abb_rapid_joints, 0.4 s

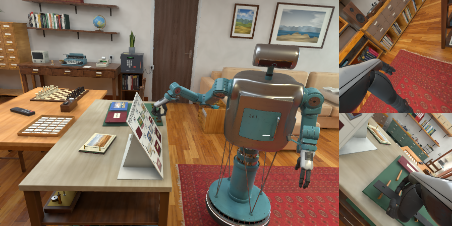R joints -41 14 88 127 51 -81 21, 89 -628 840, 0 0 -100, 39 -92 0, 9, tips 18 30 107, 18 62 107, 6 44 64. L joints 6 11 -13 144 1 -108 17, 368 195 760, -17 0 -99, -99 0 17, 96, tips 15 12 123, 21 -106 124, 4 -106 125. Torso joints 199. Base. Camera 1389 -226 1388, -91 -23 -36, -27 96 6
T_ROB_R: MoveAbsJ [-41.2,13.7,87.6,126.9,50.8,-80.8,20.9], vmax, fine, tool0;
T_ROB_R: g_MoveTo 8.7;
T_ROB_R: Set_thumb [17.9,29.5,106.6];
T_ROB_R: Set_index [17.8,62.3,107.5];
T_ROB_R: Set_middle [6.3,44.2,64.2];
T_ROB_L: MoveAbsJ [5.9,10.6,-13.0,143.8,1.3,-107.7,17.1], vmax, fine, tool0;
T_ROB_L: g_MoveTo 96.0;
T_ROB_L: Set_thumb [15.1,12.0,123.1];
T_ROB_L: Set_index [21.2,-105.7,124.2];
T_ROB_L: Set_middle [4.1,-106.2,125.3];
Set_torso [199.4];
Set_base [0.0,0.0,0.0];

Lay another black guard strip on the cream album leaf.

T_ROB_R: MoveAbsJ [-42.3,15.1,90.1,127.6,52.9,-82.8,21.9], vmax, fine, tool0;
T_ROB_R: g_MoveTo 0.0;
T_ROB_R: Set_thumb [17.8,31.8,105.0];
T_ROB_R: Set_index [18.9,58.0,106.3];
T_ROB_R: Set_middle [6.3,44.3,64.2];
Set_base [0.1,-0.1,0.0];
